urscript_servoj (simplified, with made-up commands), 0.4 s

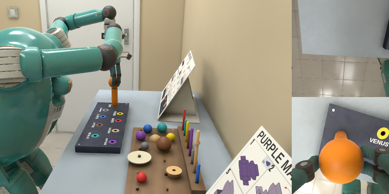R joints 118 -9 -57 64 80 -104 167, 328 256 145, 0 0 -100, 31 -95 0, 48, tips 0 -33 145, 12 32 147, -12 32 146. L joints 133 132 -93 126 -71 103 -67, 283 460 216, 0 0 -100, 0 -100 0, 126, tips 0 75 145, 12 -74 147, -12 -74 147. Torso joints 419. Base. Camera 482 -1042 508, 0 95 -32, 100 1 3
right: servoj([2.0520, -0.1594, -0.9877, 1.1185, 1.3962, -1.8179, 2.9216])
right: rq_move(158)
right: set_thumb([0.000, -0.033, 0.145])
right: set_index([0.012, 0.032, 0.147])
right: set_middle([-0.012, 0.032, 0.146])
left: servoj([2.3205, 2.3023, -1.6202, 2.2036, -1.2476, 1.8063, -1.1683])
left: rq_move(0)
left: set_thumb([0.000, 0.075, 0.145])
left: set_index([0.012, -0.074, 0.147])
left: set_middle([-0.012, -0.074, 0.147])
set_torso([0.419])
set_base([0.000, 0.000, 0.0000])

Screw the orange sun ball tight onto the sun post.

right: servoj([2.1056, -0.1307, -1.0565, 1.1236, 1.4833, -1.7638, 2.3789])
right: rq_move(144)
right: set_thumb([0.000, -0.037, 0.145])
right: set_index([0.012, 0.037, 0.147])
right: set_middle([-0.012, 0.037, 0.146])
left: servoj([2.3238, 2.3038, -1.6139, 2.2030, -1.2445, 1.8116, -1.1680])
set_torso([0.417])
set_base([0.000, 0.000, 0.0001])
